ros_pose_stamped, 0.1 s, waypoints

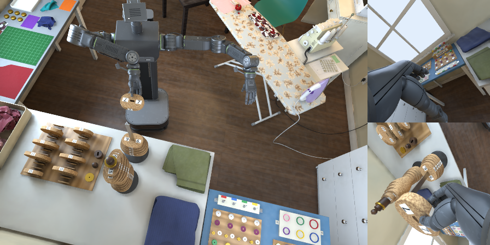R 545 -7 524, 100 3 4, 4 0 -100, 17, tips 12 24 104, 17 53 105, 4 53 105, -11 52 102, -23 49 92. L 504 629 449, 21 1 -98, -98 -5 -21, 81, tips 13 10 103, 18 -89 104, 3 -90 105, -11 -90 102, -24 -88 86. Base. Camera 1177 140 1569, -41 10 -90, 6 100 8
right_pose: {position: {x: 0.5454, y: -0.0075, z: 0.5237}, orientation: {x: -0.496, y: 0.482, z: -0.503, w: 0.518}}
right_gripper: {position: 0.0170}
right_thumb: {thumb_x: 0.0122, thumb_y: 0.0235, thumb_z: 0.1040}
right_index: {index_x: 0.0173, index_y: 0.0530, index_z: 0.1055}
right_middle: {middle_x: 0.0041, middle_y: 0.0532, middle_z: 0.1054}
right_ring: {ring_x: -0.0109, ring_y: 0.0520, ring_z: 0.1024}
right_little: {little_x: -0.0228, little_y: 0.0491, little_z: 0.0919}
left_pose: {position: {x: 0.5041, y: 0.6288, z: 0.4494}, orientation: {x: -0.719, y: 0.686, z: -0.074, w: 0.076}}
left_gripper: {position: 0.0806}
left_thumb: {thumb_x: 0.0127, thumb_y: 0.0103, thumb_z: 0.1033}
left_index: {index_x: 0.0177, index_y: -0.0890, index_z: 0.1043}
left_middle: {middle_x: 0.0033, middle_y: -0.0895, middle_z: 0.1052}
left_ring: {ring_x: -0.0105, ring_y: -0.0901, ring_z: 0.1021}
left_little: {little_x: -0.0237, little_y: -0.0879, little_z: 0.0857}
base: {forward: 0.0000, left: 0.0000, turn_left: 0.000}

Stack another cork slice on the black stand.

right_pose: {position: {x: 0.5486, y: -0.0088, z: 0.5234}, orientation: {x: -0.497, y: 0.481, z: -0.503, w: 0.518}}
right_gripper: {position: 0.0018}
right_thumb: {thumb_x: 0.0119, thumb_y: 0.0435, thumb_z: 0.0970}
right_index: {index_x: 0.0169, index_y: 0.0412, index_z: 0.1019}
right_middle: {middle_x: 0.0037, middle_y: 0.0482, middle_z: 0.1034}
right_ring: {ring_x: -0.0104, ring_y: 0.0470, ring_z: 0.1007}
left_pose: {position: {x: 0.5044, y: 0.6287, z: 0.4494}, orientation: {x: -0.721, y: 0.685, z: -0.070, w: 0.074}}
base: {forward: -0.0001, left: 0.0001, turn_left: 0.001}
